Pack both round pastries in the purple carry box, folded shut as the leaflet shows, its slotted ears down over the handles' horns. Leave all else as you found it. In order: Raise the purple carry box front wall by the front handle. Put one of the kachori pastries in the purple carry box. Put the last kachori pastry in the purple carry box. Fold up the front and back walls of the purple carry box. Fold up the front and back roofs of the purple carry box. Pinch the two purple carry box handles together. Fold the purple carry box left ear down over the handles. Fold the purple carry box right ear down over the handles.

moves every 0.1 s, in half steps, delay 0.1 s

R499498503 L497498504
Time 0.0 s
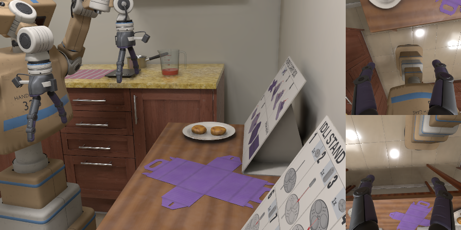C518 R410581485500600500531500595126t500426646i500574647e362504458 L458561562500600500469500405126t500575646i500426647e418501604

R497492504e511506492 L497492504e497492504
R497478504e522508482 L497480504e493472513
R497460504e530502475 L497462504e488452515
R499448503e524484485 L497448504e486444512
R499440503e512464498 L497438504e484444508
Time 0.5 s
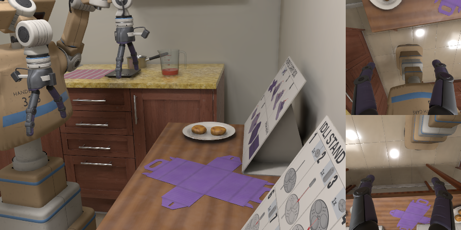C518 R410574485500600500531500595126t500426646i500574647e365503454 L458555562500600501469501405126t500575646i500426647e415492607

R499446503e505456504 L497446504e491450505
R497450504e502454504 L499452503e496454505
R499456503e502456504 L500458504e498454505
R499462503e504460500 L500462504e501454506
Re505474497 L499480503e504468507
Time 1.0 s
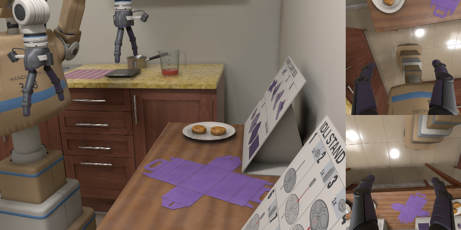C518 R410562485500600500531500595126t500426646i500574647e366492455 L458543562500600500468500405126t500575646i500426647e413479609

hold
hold
hold
hold
R512512519506524503500t500503500i500497500e513500507 L497522511495476507500t500497500i500504500
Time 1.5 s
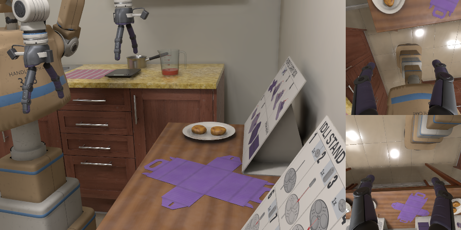C518 R410562485500600500531500595126t500426646i500574647e366490454 L458543562500600500469500405126t500575646i500426647e413477610

R528530533515548508500t500512500i500488500e527508508 L498550517490450516500t500488500i500512500
R538540543519560510500e541524501 L500568522489438522500t500488500i500512500
R541544544522562511500t500508500i500495500e543538491 L501572524489436522500t500492500i500505500e587538563
R539546545521562509500t500505501i500490502 L497574524488436520500t500495501i500510502
R537546546521560509500t500499500i500498500 L492576524490438519500t500501500i500502500
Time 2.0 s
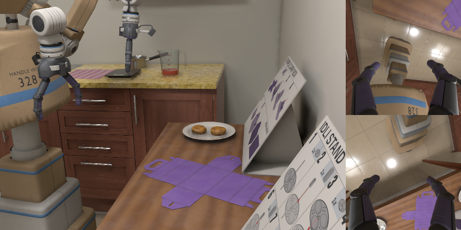C518 R420572494495598517572492569108t500438647i500562647e375496454 L458559566486598487519490402108t500562647i500438647e431484624

R537546549521560509500t500500499 L492574524490438519500t500500499
R538548548523562509500t500501499 L494576523489438522500t500500499i500498499
R540548547523562509500t500510501i500486501 L497576524489438522500t500489501i500516501
R539546545521560509500t500501500i500501499 L496576522488438520500t500499500i500500499
R537546546521562509500t500509501i500487501 L494576523488436520500i500498499
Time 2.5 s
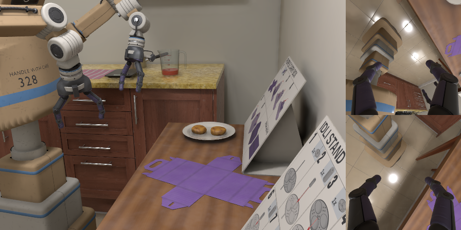C518 R430585506500593536598492520093t500444647i500553648e383511451 L457579571481593469569490428092t500556647i500448648e446501645

R535544545520560508500t500496499i500507498e517552489 L494572523488436520500
R533542541522560507500i500505499e513554491 L495566521489438522500
R528540537520558508500i500508499e511552490 L493562517490442519500
R516522523513536504500e506534495 L495538512493464513500
R505506509505516502500
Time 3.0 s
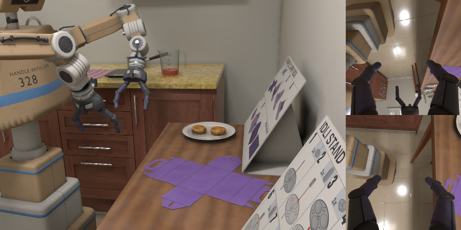C518 R439595516514587547596500472103t500440646i500559647e387523449 L457595575485586452596500471104t500561646i500441647e450518660

hold
R497498499
hold
hold
R498496501 L496496500
R496494502
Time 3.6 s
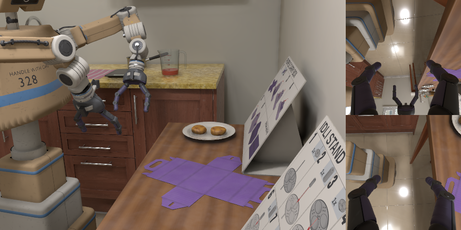C518 R439595516514587547596500471103t500440646i500559647e387523448 L456595575485586452596500471104t500561646i500440646e450518661

hold
L498496501
R497498499
hold
B501500499
B506499496
B513498492
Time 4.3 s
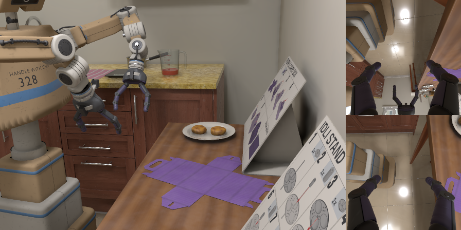C518 R439595516515587547596500471103t500440646i500559647e387523448 L456595575485586452596500471104t500561646i500440646e451518660

B520498487
B525497483
B530496479
B536495476
B540495473
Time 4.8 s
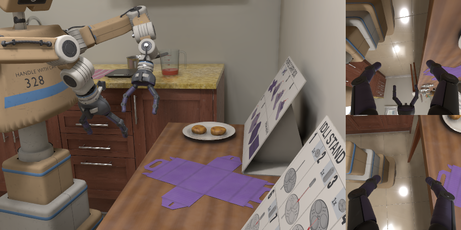C518 R447595506517587546594500465103t500440646i500559647e391523440 L468595564482586453594500465104t500561646i500440646e469518647

B543494472
B545493470
B546493470
B546493469
B544494470
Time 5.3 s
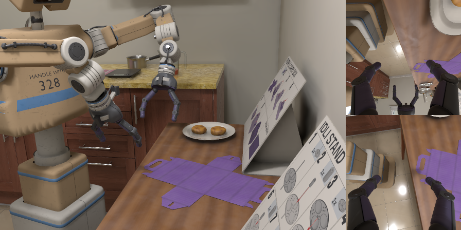C518 R460595486522587544590500456103t500440646i500559647e397523426 L486595542478586455590500456104t500561646i500440646e496518624

B543494471
B540495473
B536495476
B530496480
B524497484
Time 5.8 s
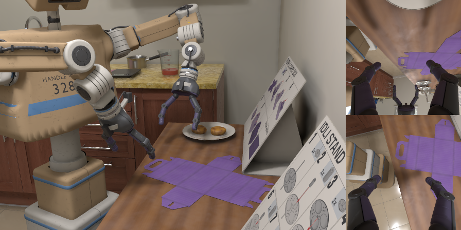C518 R470595466526587542585500447103t500440646i500559647e401523414 L502595518473586457585500447104t500561646i500440646e518518603

B518498488
B511498492
hold
hold
hold
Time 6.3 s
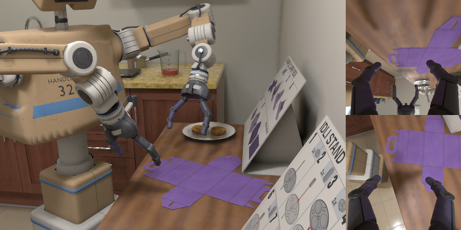C518 R472595461527587541583500445103t500440646i500559647e402523411 L505595513472586458583500445104t500561646i500440646e523518597

hold
hold
hold
hold
R503500500 L503500497
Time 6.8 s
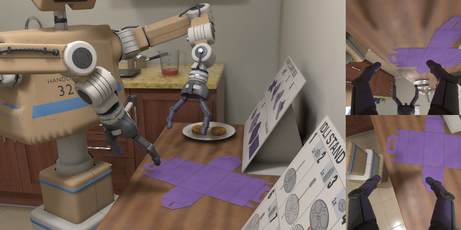C518 R472595461527587541583500445103t500440646i500559647e402523411 L505595513472586458583500445104t500561646i500440646e523518596

R530512488500502500500 L527512474500506500500
R561526474500504500500 L555526450500512500500
R581536466500506500500 L573536435500514500500
R584538466501506499500 L576536432499514499500
R583536467500506497500 L573534432500514497500
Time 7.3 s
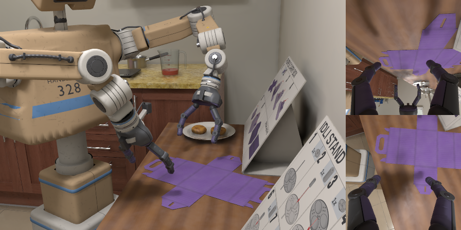C518 R487602455528587541582501442103t500440646i500559647e413527416 L519602501468586461578501437104t500561646i500440646e524522580

R575536469500506497500 L567534437500514497500
R547540480 L542538460
R517542495e524524516 L516542485
R499534501 L497536500499500499500
R493524504 L493524504
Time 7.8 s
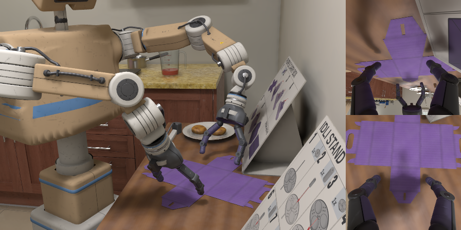C518 R497612450530586541580501441103t500440646i500559647e422533422 L528612492466587464574501432104t500561646i500440646e521530564

R481512510 L482510507499500499500
R469504519 L466504514
R454498528 L450498520
R444498532 L444498526e509488533
R440496533 L440496530e508488534
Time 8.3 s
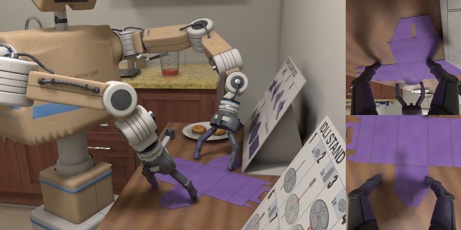C518 R491614454530586540580500440103t500440646i500559647e415535417 L521614494466587463573500432104t500561646i500440646e523530571

R442498532 L440496533
R444498534500496500500 L439498537500498500500
R450498535500494500500 L441498540500494500500
R456498532501492501500e489494491 L443498539500492500500
R460496528501492501500e490494496 L447498537501492501500
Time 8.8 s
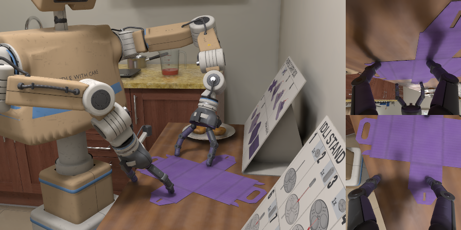C518 R476614463529586541582499443104t500440646i500560647e408535412 L505614504468587462576499435104t500561646i500440646e525529582

R466496522499492501500 L457496530501494501500
R474494517500492500500 L466494522500494500500
R487484510 L483484514
R499470501 L496472507
R501474499 L503474503
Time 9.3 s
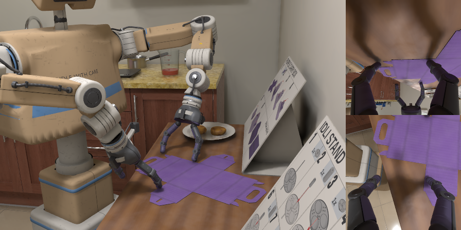C518 R471611467527586542585500447104t500440646i500560647e406533411 L499612509470587460579499438104t500561646i500440646e525527588

hold
hold
hold
R523498486500506500500 L530498482500506500500
R547498474500510500500 L563498464500510500500
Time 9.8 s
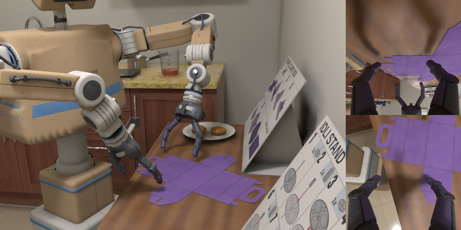C518 R472610466527586542585500447104t500440646i500560647e407533412 L499610509469587461578499438104t500561646i500440646e525526587

R561498466500512500500 L581498455500512500500
R560498464500512500500 L581496455500512500500
R559496466500512500500e535496519 L580496456500510500500
R554498467499512499500 L574498459500510500500
R537508478 L550510474499506499500
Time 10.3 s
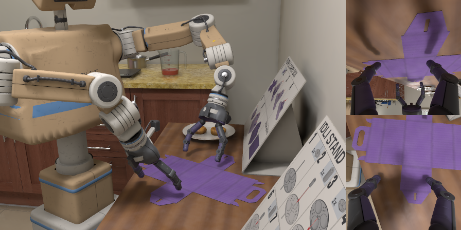C518 R489610456531586540578501437104t500440646i500560647e415532416 L521611496464586465571501429104t500561646i500440646e522527570

R514522492 L521520488
R499522501 L503522500
R497518503 L499518501
L497510503
hold
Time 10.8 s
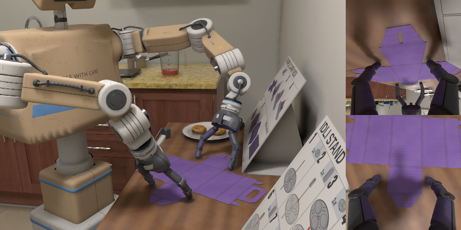C518 R491615455532586539577499436103t500440646i500560647e416536417 L524615495464586465570500428105t500561646i500440646e522531567

Lt500499500
R496504501
hold
R487502504 L487502501
R479502507i500501500 L475502500i500500501
R469502514 L463502505
R463502519t500499500i500499500 L457502513t500498501
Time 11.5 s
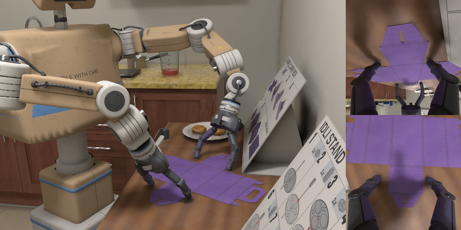C518 R489615456532586539577500436104t500441646i500561647e414536416 L522615494464586465570500429105t500561646i500440646e522530568

R454502525t500498500 L453502520
R450502526e478498485 L449502527
R450502529500496500500 L441502534500496500500i500498500e511494540
R453502529499490501500t500498500i500498500 L439504540500492500500i500497500
R457502528499486501500 L439504543500488500500t500498500
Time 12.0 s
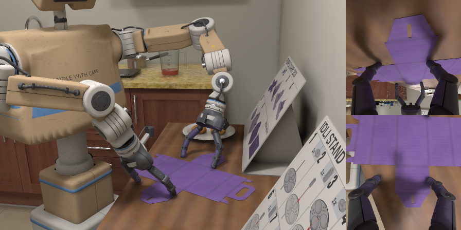C518 R479615462532586539578500437105t500440646i500561646e409535412 L510615500465587464571500430103t500561646i500442647e524529578

R463502525500484500500 L443504542500486500500i500497500
R470502521500486500500 L450504537500486500500i500496500
R477498517501490501500t500501500i500496501 L461500529500490500500
R487484510 L478488521500494500500
R497470503i500495502 L494474511
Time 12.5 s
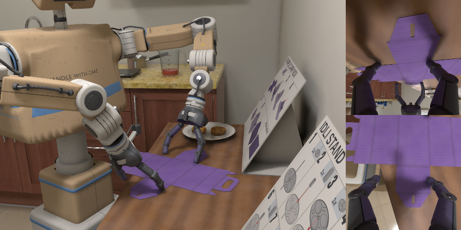C518 R472615467528586542584500446106t500439646i500562646e407535412 L499615509468587461578500437105t500560646i500439647e526529587

R501474499i500498501 L503474503t500500499i500500499
Ri500501500 Lt500501500i500502500
R497496500
Li500501500
R494496503499496496500t500506500i500495500 L500496497t500494500i500505500
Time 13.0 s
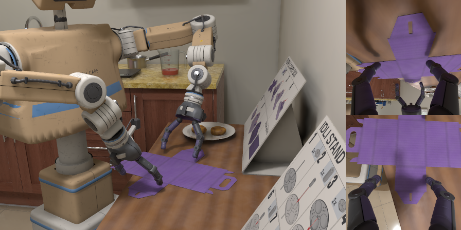C518 R472611466527586543584500446103t500440646i500560647e407533412 L499611509469586461578500438104t500560646i500440647e526528588

R473498504499486470500t500512500i500488500 L519490473494496503500t500489500i500511500
R450498506501474443500 L539484445489494508500t500489500i500511500
R432498507501468429500t500508500i500488500 L549484427484492510500t500492500i500511500
R429498510500468425500t500504500i500488500 L555486422483492511500i500511500
R430502514498470426500t500504500i500488500 L556492423483492511500t500497500i500505500
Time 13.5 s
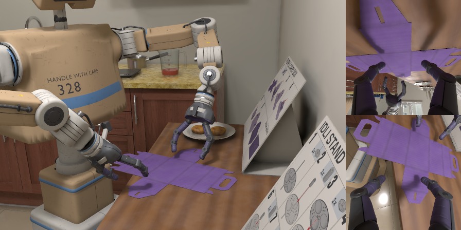C518 R461611468552569550585461464076t500452646i500545647e381544404 L509609495465580452581500442078t500548646i500453647e526531582

R433504517497470428500t500505500i500488500 L556496423480492511500t500495500i500505500
R436506520495472429500t500507500i500488500 L554498426480492511500t500502500i500504500
R442510523493478432500t500508500i500488500 L546500436480494511500t500493500i500519498
R443514527491480433500t500511500i500488500 L529500458487496507500t500498500i500501500
R446518530490482435500t500512500i500489500e477540514 Lt500496500i500498500
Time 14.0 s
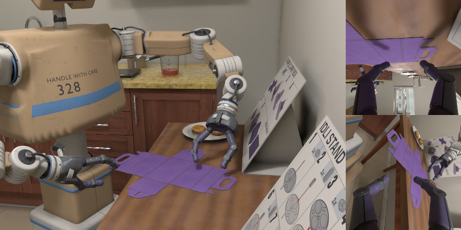C518 R445613474572531562549414486045t500464646i500526647e356555408 L520608477460569439584500445061t500542646i500465646e523540571

R451518533487486438500t500512500i500494500e497544511 L500498500497498500500t500499500
R456520535485488439500t500512500i500496500 L501498504e500498500
R461520535487488440500t500503499i500494498
R468520536488490445500t500510497i500481494
R503514550492494466500t500503499i500495498 L497498503
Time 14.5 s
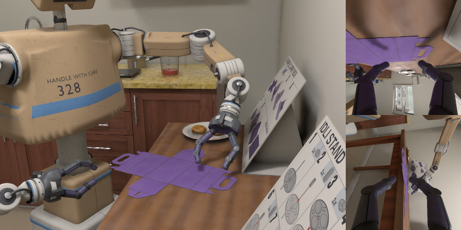C518 R436617482574503567506400498023t500476645i500516645e357568412 L521608477461568438584500446066t500542646i500460647e523539571

R536506560t500511498i500488496
R536498543t500498501i500507502
R514498520t500499502i500509503
Rt500496502
R499498501500500500500
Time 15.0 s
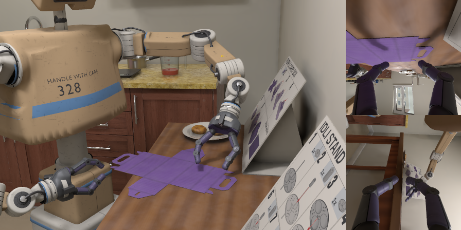C518 R441618490574500568500400500021t500480646i500517646e363575414 L521608477461568438584500446066t500542646i500459647e523539571

hold
R501498504t500505500i500496500 L500502503
R510498519 L499518501
R521498536t500505500 L499534501
R528496546t500505500i500496500 L499532501
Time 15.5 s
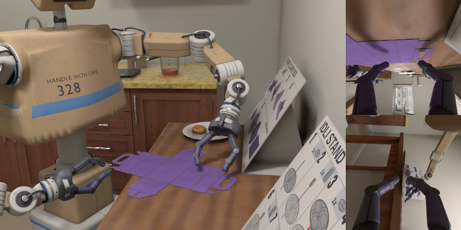C518 R443618493574500568500400500015t500484646i500516646e365577415 L521612477460568438584500446066t500542646i500459647e523542570

R528496546t500505500i500496500 L500520503
R526498547t500505500i500496500e538526516 L500510503
R523498544t500505500i500496500e537524515 L499508504
R517498529t500505500i500496500
Rt500505500i500496500
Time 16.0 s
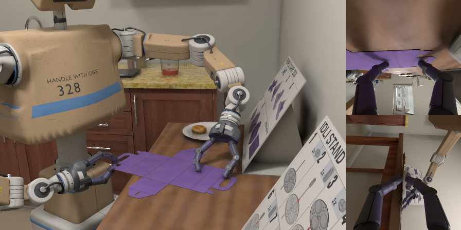C518 R450618503574500568500400500003t500491646i500511646e373584419 L521615477460568438584500446066t500542646i500460646e523544569

Rt500504500i500495500
Rt500501500i500495500
Rt500503498i500496498
Rt500506497i500492496 Li500499501
R499494501501500501500t500510495i500488493
R499476501506500509500t500509496
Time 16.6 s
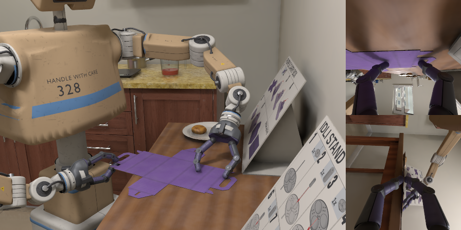C518 R450618503574500568500400499000t500494646i500508646e373583419 L521615477460568438584501446066t500542646i500459646e523544569

R501454499512498521500t500509496
R510424493525486534500i500488495
R520400486535474544500
R534382478544468552500e533406454
R549378470551470556500e542414465
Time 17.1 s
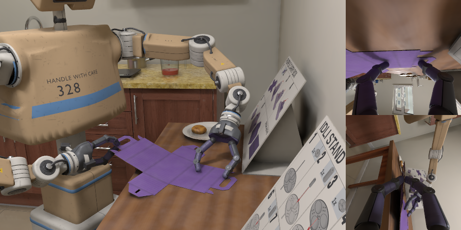C518 R453599501563504578532408479000t500495646i500508646e375569410 L521615477460568438584501446066t500542646i500459646e523544569

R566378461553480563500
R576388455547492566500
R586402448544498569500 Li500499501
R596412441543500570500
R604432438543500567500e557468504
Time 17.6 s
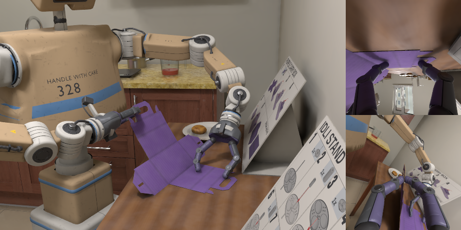C518 R473572488554502584576455452000t500495646i500508646e385553406 L521615477460568438584501446067t500542646i500458647e523544569

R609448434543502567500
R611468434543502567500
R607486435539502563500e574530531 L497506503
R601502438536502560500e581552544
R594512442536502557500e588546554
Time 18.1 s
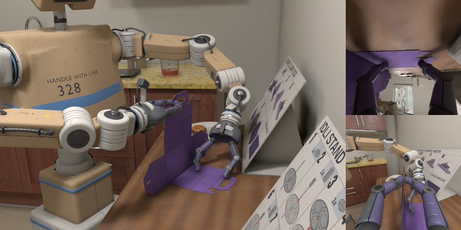C518 R500565471553502585583519448000t500495646i500508646e403555411 L521615477460568438584501446067t500542646i500458647e523544569

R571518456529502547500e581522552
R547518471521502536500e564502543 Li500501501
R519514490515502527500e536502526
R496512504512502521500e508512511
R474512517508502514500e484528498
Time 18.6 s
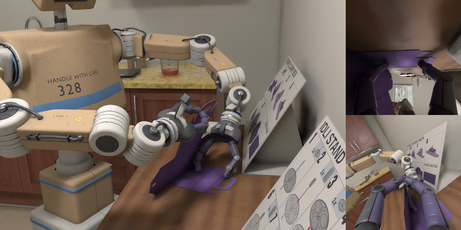C518 R511569464553501585571554455000t500495646i500508646e415559420 L521615477460568438584501446066t500542646i500459647e523544569

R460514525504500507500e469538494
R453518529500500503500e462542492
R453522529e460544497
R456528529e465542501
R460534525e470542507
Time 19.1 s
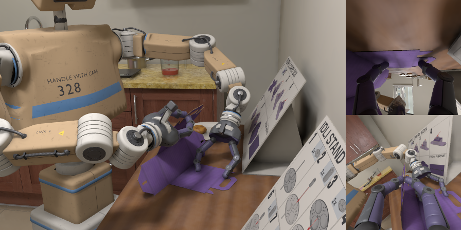C518 R501574470553501585569557456000t500495646i500508646e405570418 L521615477460568438584501446066t500542646i500459647e523544569

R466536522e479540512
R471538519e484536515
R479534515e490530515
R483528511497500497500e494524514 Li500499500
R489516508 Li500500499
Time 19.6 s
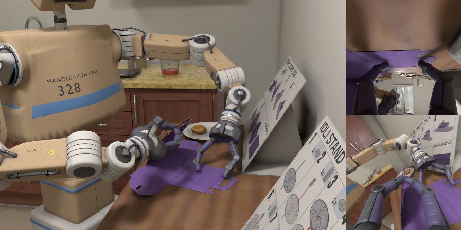C518 R494584474553502585569557455000t500495646i500508646e400580422 L521615477460568438584501446066t500542646i500459647e523544569

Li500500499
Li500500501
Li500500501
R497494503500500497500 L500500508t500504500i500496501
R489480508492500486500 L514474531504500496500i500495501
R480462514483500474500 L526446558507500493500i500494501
